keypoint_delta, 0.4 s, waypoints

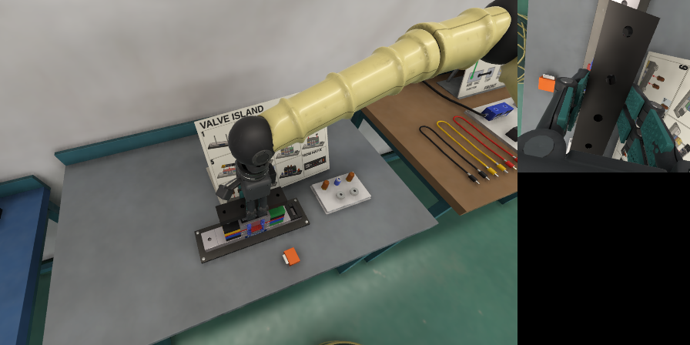R -8 531 279, -1 100 0, -35 0 94, 46. Base. Camera 1544, 1 82 58, 100 -2 0

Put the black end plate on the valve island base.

R501506499496501509503501491 B500500500
